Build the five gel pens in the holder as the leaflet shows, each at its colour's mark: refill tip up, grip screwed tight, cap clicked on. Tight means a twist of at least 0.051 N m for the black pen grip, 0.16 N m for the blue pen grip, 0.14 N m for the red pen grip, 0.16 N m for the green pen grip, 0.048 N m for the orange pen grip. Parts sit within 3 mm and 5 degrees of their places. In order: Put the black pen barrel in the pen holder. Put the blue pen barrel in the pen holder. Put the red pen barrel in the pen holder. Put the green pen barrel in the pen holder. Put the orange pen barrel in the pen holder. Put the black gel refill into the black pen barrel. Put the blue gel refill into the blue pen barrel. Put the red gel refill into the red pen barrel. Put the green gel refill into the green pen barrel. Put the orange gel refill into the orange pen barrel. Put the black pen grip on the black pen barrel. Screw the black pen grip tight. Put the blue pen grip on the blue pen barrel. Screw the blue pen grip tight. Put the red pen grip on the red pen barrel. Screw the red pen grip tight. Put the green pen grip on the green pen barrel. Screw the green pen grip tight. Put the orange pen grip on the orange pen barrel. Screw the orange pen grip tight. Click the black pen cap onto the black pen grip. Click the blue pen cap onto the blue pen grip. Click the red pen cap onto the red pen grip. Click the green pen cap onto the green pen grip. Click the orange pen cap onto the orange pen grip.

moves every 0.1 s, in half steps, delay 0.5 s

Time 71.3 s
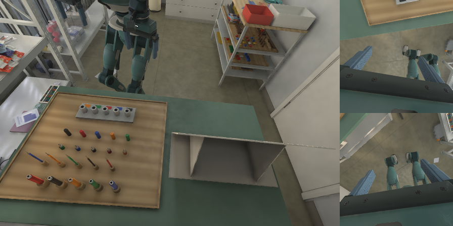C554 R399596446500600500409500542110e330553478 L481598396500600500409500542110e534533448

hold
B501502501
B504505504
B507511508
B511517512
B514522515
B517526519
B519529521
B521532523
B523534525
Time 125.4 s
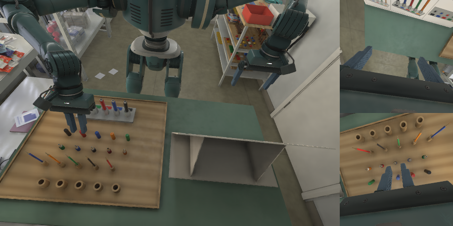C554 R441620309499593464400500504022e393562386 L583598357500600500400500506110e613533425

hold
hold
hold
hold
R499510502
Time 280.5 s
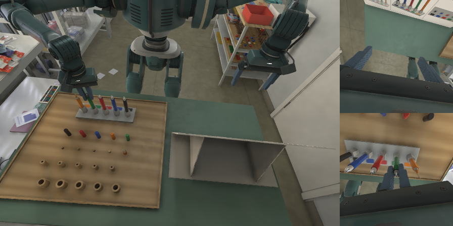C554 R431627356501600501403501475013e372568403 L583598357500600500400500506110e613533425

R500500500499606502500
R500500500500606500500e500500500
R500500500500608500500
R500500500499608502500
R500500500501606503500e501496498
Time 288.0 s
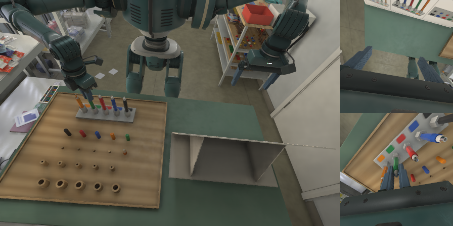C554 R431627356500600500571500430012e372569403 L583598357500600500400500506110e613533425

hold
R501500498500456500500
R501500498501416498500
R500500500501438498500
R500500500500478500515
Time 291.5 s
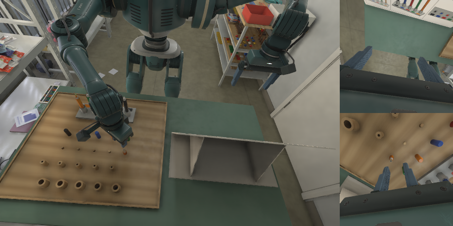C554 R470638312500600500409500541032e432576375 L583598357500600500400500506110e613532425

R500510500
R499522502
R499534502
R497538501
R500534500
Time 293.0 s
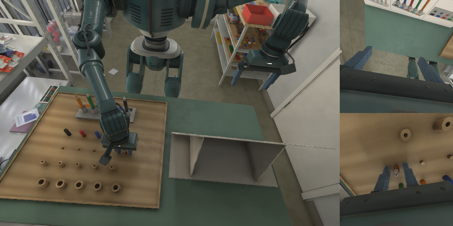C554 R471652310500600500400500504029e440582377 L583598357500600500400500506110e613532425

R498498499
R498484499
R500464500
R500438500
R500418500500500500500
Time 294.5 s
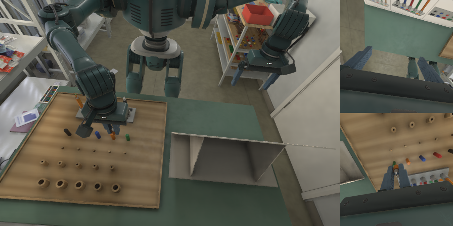C554 R463615317500600499400500504013e416564377 L583598357500600500400500506110e613532425

R417506575
R420506572e419500571
R424506569e429496572
R432504562
R446504548
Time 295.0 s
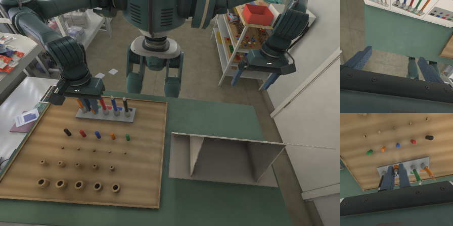C554 R441615337500600500400500504013e386564390 L583598357500600500400500506110e613533425

R467504531
R484504517
hold
hold
hold
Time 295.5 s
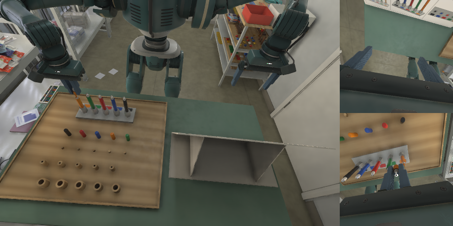C554 R422615354500600500400500504013e368564408 L583598357500600500400500506110e613533425

R498508499500484500500
R497516497500468500500
R499522497500464500500
R500524500500464500500
R500524500500464500500
R500524500500464500500
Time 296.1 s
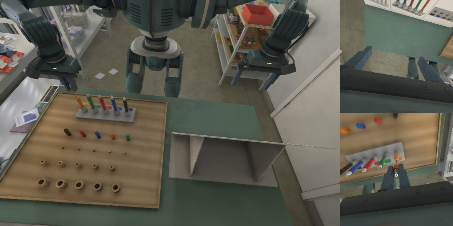C554 R420616356500600500400500503013e367565410 L583598357500600500400500506110e613532425

R500518500500464500500
R500514500500464500500
R500514500501464498500
R500512500501474498500
R500506500500524500500
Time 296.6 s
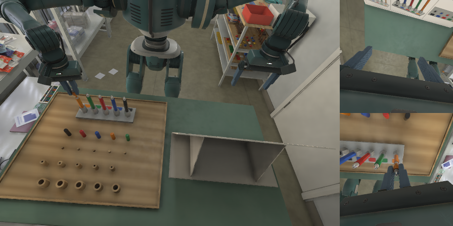C554 R419623356500600501406500465013e367567410 L583598357500600500400500506110e613532425

R500502500499576502500
R500502500499600502500e501494498
R500502500499602502500
R500502500499602502500
R498502499499602502500
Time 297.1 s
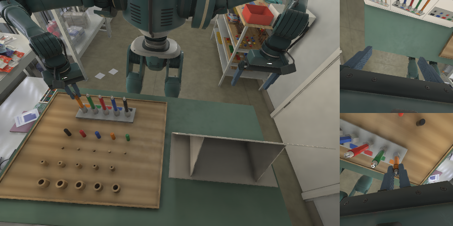C554 R419626356500600501413501451013e367569410 L583598357500600500400500506110e613532425

R498502499499602502500
R498502499499602502500
R498502499499604502500e500500500
R498502499499602502500
R498502499499602502500
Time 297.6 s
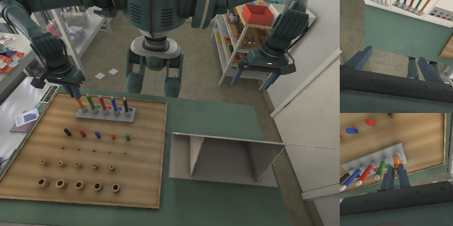C554 R419626356500600501406500534013e367569410 L583598357500600500400500506110e613533425

R498502499499602502500
R498502499499602502500e501494498
R499502502499602502500
R499502502499604502500
R498502499499602502500
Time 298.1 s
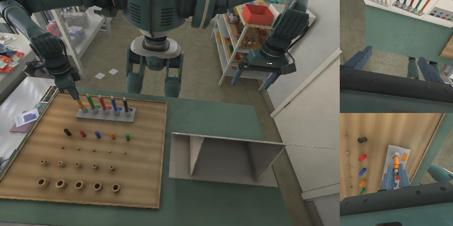C554 R419626356500600501485499599013e367569410 L583598357500600500400500506110e613532425

R500502500501602503500
R500504500501602503500
R500504500499602502500
R497502501499602502500e500496500
R497502501500602500500
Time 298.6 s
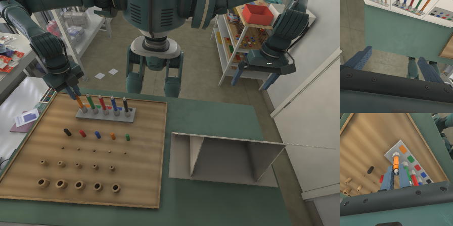C554 R419626356501600500567499575013e367569411 L583598357500600500400500506110e613533425

R500504500500602500500
R500504500501602503500
R500502500501600503500
R500504500500600500500e500498500
R500504500500604500500
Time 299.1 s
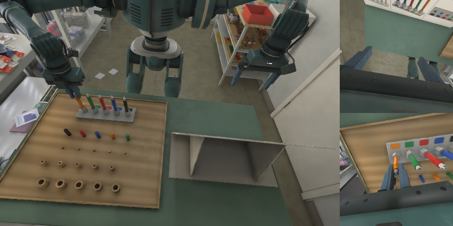C554 R419626356500600500599500487013e367569411 L583598357500600500400500506110e613532425

R500504500499602502500
R500504500499600502500
R500504500500602500500
R500504500500596500500e501496498
R500504500500558500500
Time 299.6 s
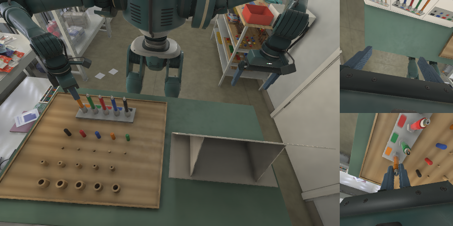C554 R419626356500600500544500410013e367570410 L583598357500600500400500506110e613532425

R500502500500522500500
hold
hold
R500504500500498500514
R500504500500498500508
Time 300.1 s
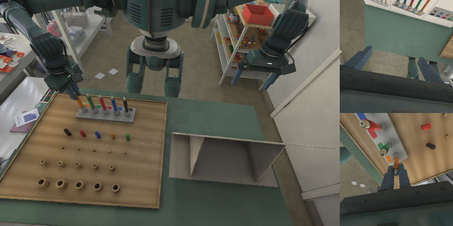C554 R419626356500600501455501411013e367569410 L583598357500600500400500506110e613533425

hold
hold
R500498500500492500500
R500498500500452500500
R501500498501412498500
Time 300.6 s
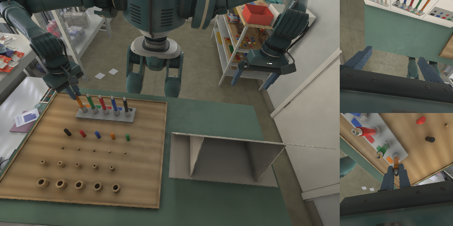C554 R419627356500600501453501412019e367570410 L583598357500600500400500506110e613533425

R500500500501394498500
R500500500501392498500
R500500500500390500500
R500500500500390500500e501492498
R500500500501390498500
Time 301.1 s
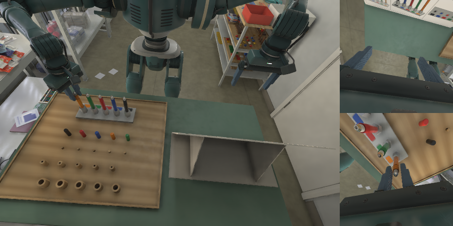C554 R419627356500600501477501403021e367570410 L583598357500600500400500506110e613533425

R500500500501392498500
R500500500501392498500
R500500500501392498500
R500500500501390498500
R500500500501388498500
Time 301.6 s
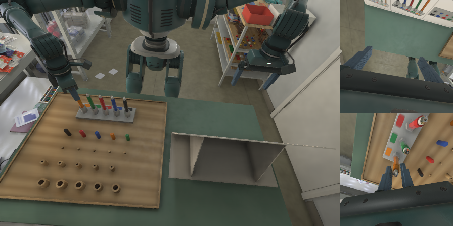C554 R419627356500600501579501439021e367569410 L583598357500600500400500506110e613533425

R500500500501390498500e500496500
R500500500501390498500
R500500500498392499500
R500500500499392497500
R500500500501388498500e501492498
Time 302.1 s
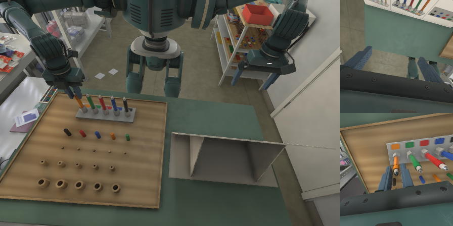C554 R419627356500600501593499537021e367570410 L583598357500600500400500506110e613533425

R500500500500388500500
R500500500500390500500
R500500500501390498500
R500500500501392498500
R500500500501392498500
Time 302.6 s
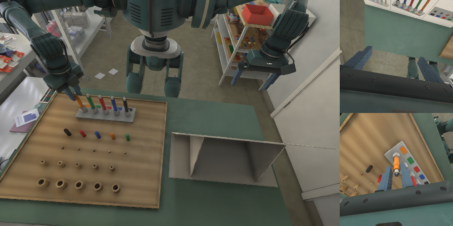C554 R419627356500600501525499597021e367569410 L583598357500600500400500506110e613532425

R500500500500390500500
R500500500500390500500e501494498
R500500500503390499500
R500500500503398499500
R500500500500436500500
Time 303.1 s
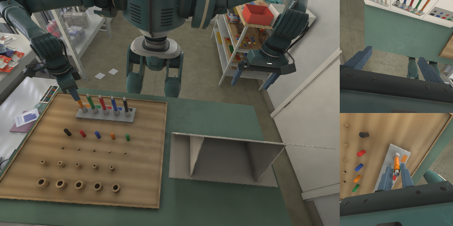C554 R419627356500600500429500570021e367569411 L583598357500600500400500506110e613532425

R500498500
hold
hold
hold
R500500500500500500479
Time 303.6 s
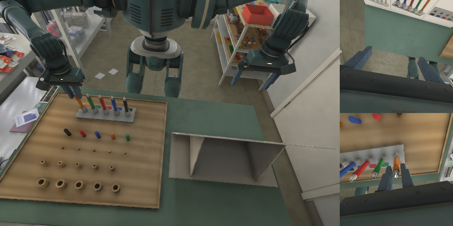C554 R419627356500600501402500480021e367569410 L583598357500600500400500506110e613533425

hold
hold
hold
R500500500500524500500
R500500500500570500500
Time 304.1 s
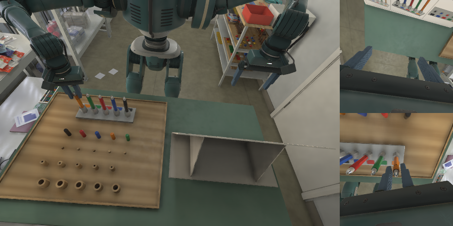C554 R419626356500600501403500476018e367569410 L583598357500600500400500506110e613533425

R500500500500600500500
R500500500499608502500e501494498
R500500500499610502500
R500500500499610502500
R500500500497610501500
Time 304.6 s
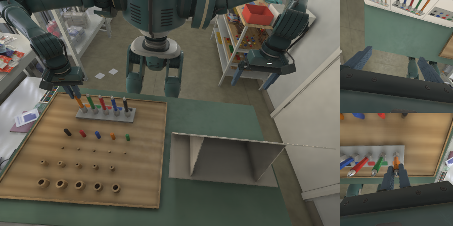C554 R419626356500600501400500501013e367569410 L583598357500600500400500506110e613533425

R500500500497610501500
R501500498499610502500
R501500498499608502500e501496498
R500500500499610502500
R498500499499610502500
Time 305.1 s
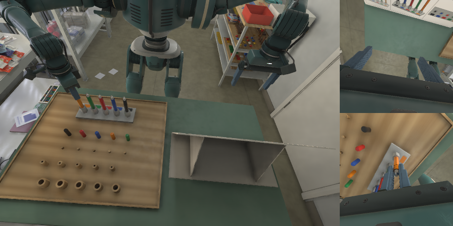C554 R419626356500600501450499587013e367569410 L583598357500600500400500506110e613533425

R498500499499610502500
R500500500499608502500
R500500500499608502500e500498500
R498500499499610502500
R498500499499610502500
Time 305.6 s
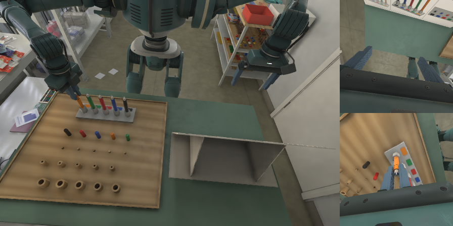C554 R419626356500600501550499587013e367569410 L583598357500600500400500506110e613532425

R500502500499610502500
R500502500501610503500e502494496
R500500500501608503500
R500500500501608503500
R500500500499608502500
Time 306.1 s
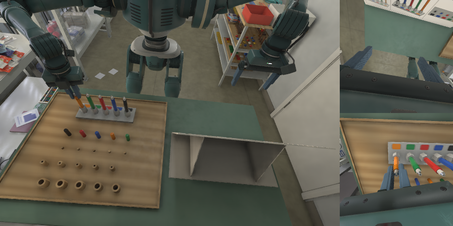C554 R419626356501600501600499501013e367570411 L583598357500600500400500506110e613532425

R499500502499610502500
R499500502499612502500
R500502500502610501500
R500502500502610501500e501496498
R500500500499584502500
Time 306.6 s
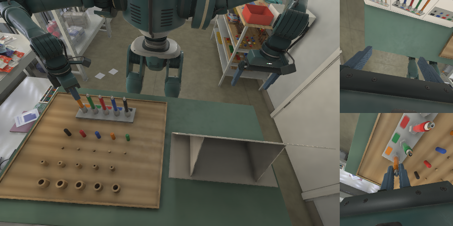C554 R419626356500600500542500409013e367570410 L583598357500600500400500506110e613533425

R500500500500540500500
hold
hold
hold
R500500500500500500514
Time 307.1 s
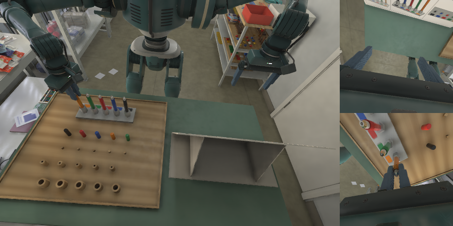C554 R419627356500600500458500409013e367569410 L583598357500600500400500506110e613532425

R500500500500500500508
hold
hold
R500500500500492500500
R500500500500454500500
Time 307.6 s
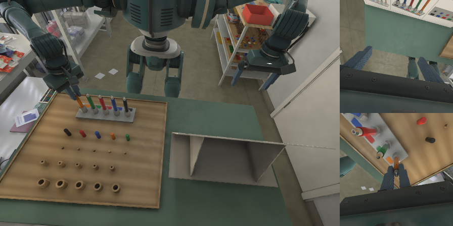C554 R419627356500600501454501411020e367570410 L583598357500600500400500506110e613532425

R500500500500412500500
R500500500501394498500
R500500500501392498500
R500500500500390500500
R500500500500390500500e501494498
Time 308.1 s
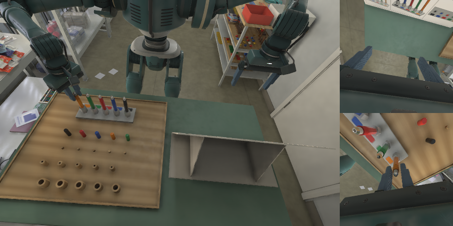C554 R419627356500600501467501406021e367570410 L583598357500600500400500506110e613532425

R500500500501390498500
R500500500501392498500
R500500500501390498500
R500500500500390500500
R500500500500390500500e501492498
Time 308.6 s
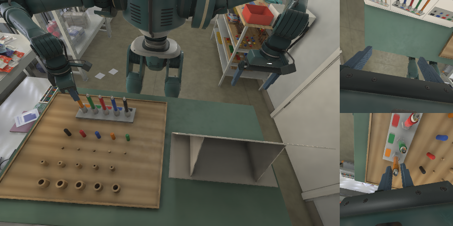C554 R419627356500600501565501424021e367570410 L583598357500600500400500506110e613533425

R500500500501390498500
R500500500501392498500
R500502500501392498500
R500500500501390498500
R500500500501390498500
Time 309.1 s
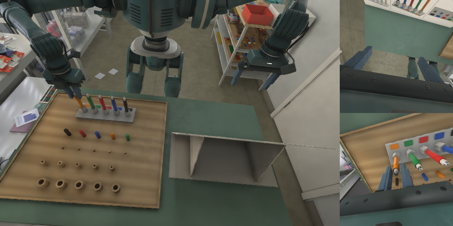C554 R419627356500600501598500517021e367569410 L583598357500600500400500506110e613533425

R500500500500392500500
R500500500500390500500e501492498
R500500500501390498500
R500500500501390498500
R500500500501390498500
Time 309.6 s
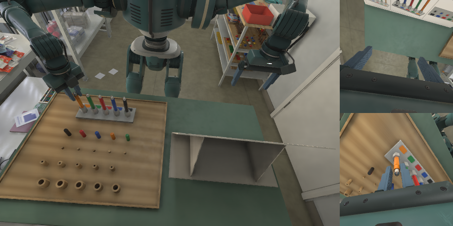C554 R419627356500600501535499594021e367569410 L583598357500600500400500506110e613533425

R500500500501392498500
R500500500501392498500
R500500500500390500500e501492498
R500500500500390500500
R500500500500398500500
